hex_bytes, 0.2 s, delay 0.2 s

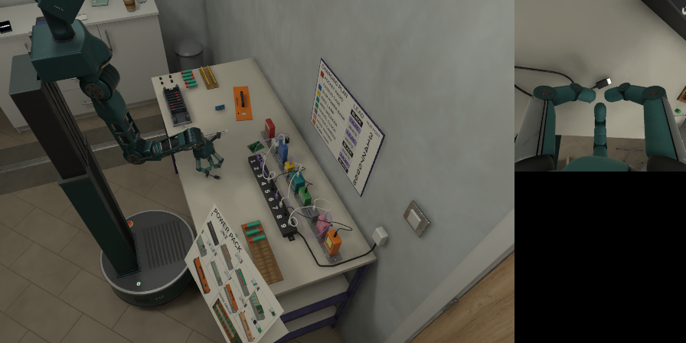R -180 1242 1052, 29 95 -10, 21 -17 -96, 16, tips 0 -16 136, 14 8 137, -14 8 137. Base. Camera 1298, 1 77 64, 100 -1 0

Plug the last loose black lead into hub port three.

7F37FA8088117D784AE3D800800800800800800800800800800800800
